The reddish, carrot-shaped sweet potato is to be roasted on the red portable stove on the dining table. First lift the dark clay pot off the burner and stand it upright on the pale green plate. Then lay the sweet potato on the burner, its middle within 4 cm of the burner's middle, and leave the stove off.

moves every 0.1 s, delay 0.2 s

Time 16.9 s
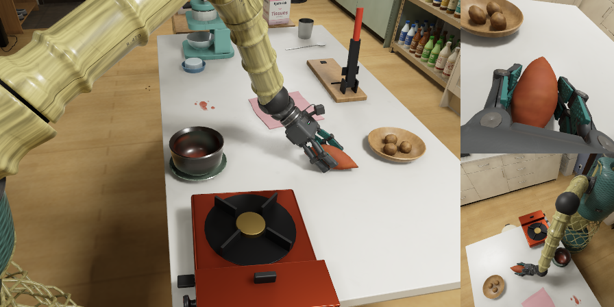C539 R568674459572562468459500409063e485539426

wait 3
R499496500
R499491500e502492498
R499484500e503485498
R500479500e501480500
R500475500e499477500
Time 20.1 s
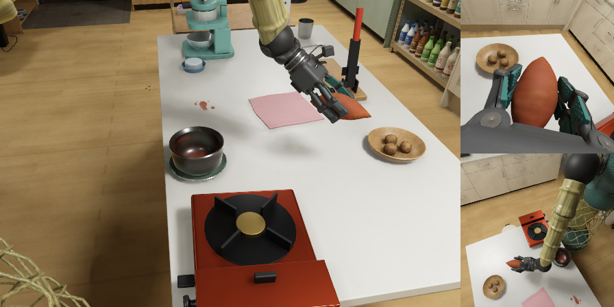C539 R566633455572562469461500408063e484494425

R469503463500494500500e489482498
R467504461499494500500e490484498
R467504461499495500500e492486497
R467504460500495501500e495489496
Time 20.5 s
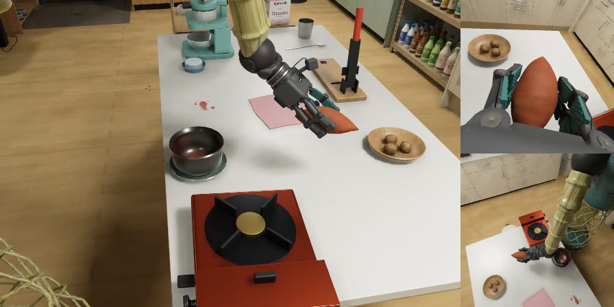C539 R552635440575562476470500405063e479487425

R467504460500494501500e499491494
R467505460500494500500e505494492
R467505460500494500500e508498491
R467505461499494500500e510500491
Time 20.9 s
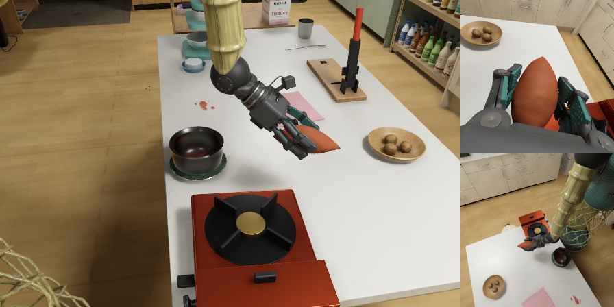C539 R538637422577562484479501402063e479482422

R467506461499494500500
R468507461500494500500
R468509461500494501500
R468512462500495501500
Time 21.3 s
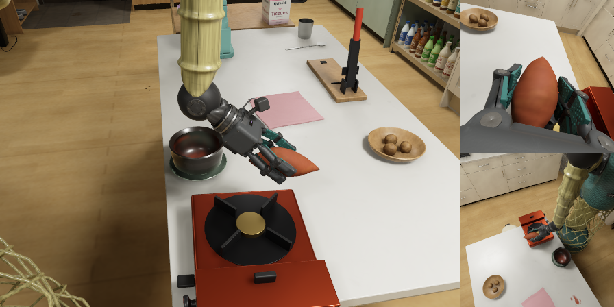C539 R523640405578562491488500401063e484484418

R471515466500495500500e519529499
R476516471500496500500
R483515480500497500500
R490513488
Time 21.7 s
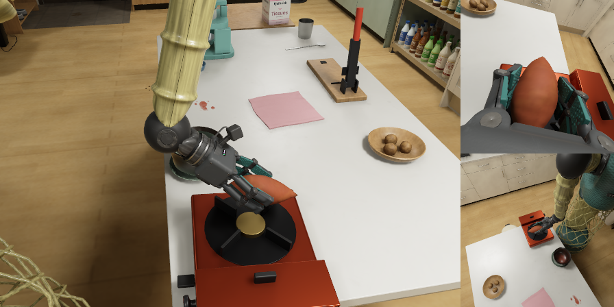C539 R510646390578563497496501400063e492496418

R495508495
hold
hold
hold
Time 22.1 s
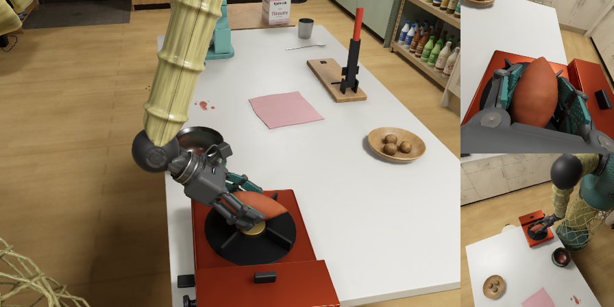C539 R507651387578563498497500400063e494502419

R500500500
R500502500
R500504500
R499505500
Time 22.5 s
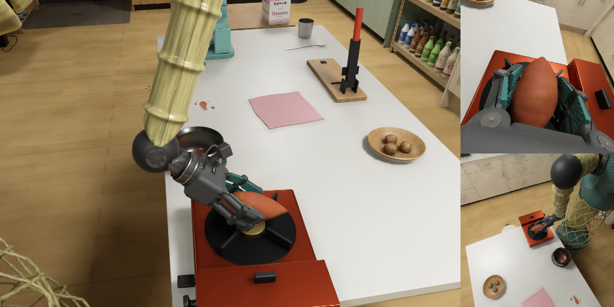C539 R508651387578563498497500400063e494503419

R499505500
R499504500
R499504500
R499504500
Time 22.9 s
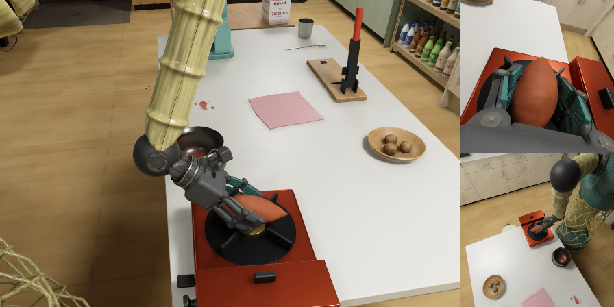C539 R508653387578563498497500400063e495506420

R499505500
R500505500
R500505500
R499499500
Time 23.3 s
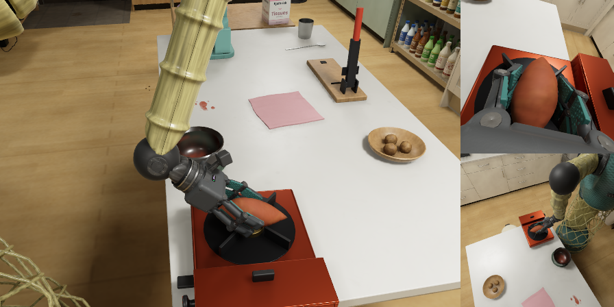C539 R508656387578563498497500400063e495508421

hold
hold
hold
hold
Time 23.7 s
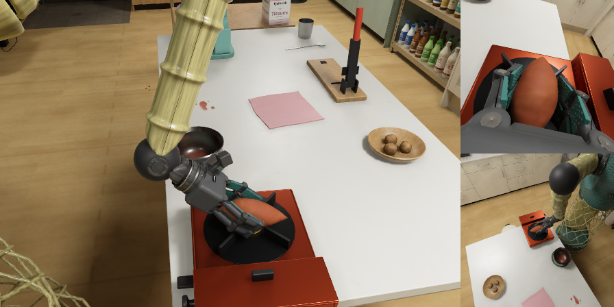C539 R508656387578563498497500400063e495508420

hold
R499499501500500500522
hold
hold
R500500500
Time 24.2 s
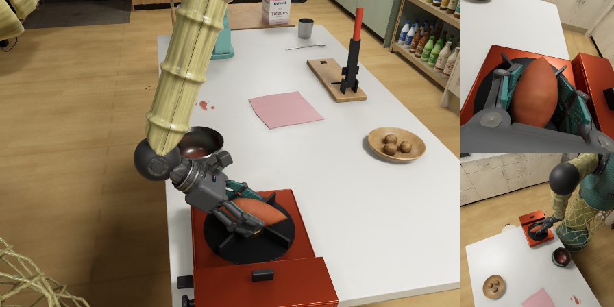C539 R508655387578563498497500400071e495508421

R501499500
R502490499
R503478500
R505465500
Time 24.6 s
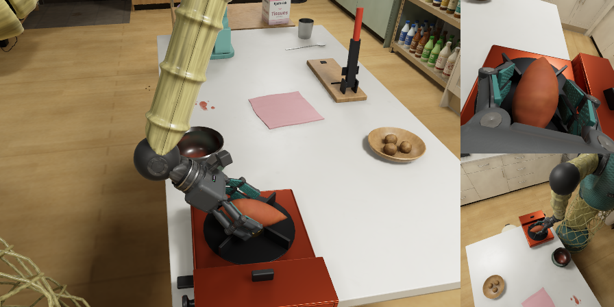C539 R508655387578563498497500400085e495506420

R508456501500500500509
R511452508
R513453516499500500521
R514458522
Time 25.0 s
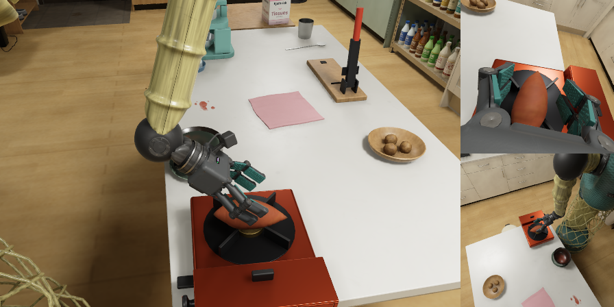C539 R511639388578563499498501400090e488484413

R514464525500500500508
R512473520
R508482513
R504492507
